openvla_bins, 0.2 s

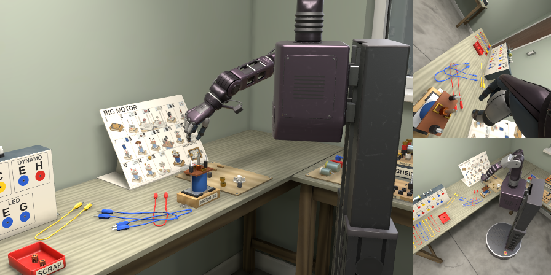R -40 1 1465, -22 83 51, -78 16 -60, 12, tips 12 22 104, 13 57 106, 5 37 62, -8 34 56, -18 33 50. Base. Camera 599, 0 -97 -26

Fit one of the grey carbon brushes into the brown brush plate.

158 133 149 134 106 128 38 128 128 128 128 128 128 128 128 128 128 128 128 128 128 128 128 128 128
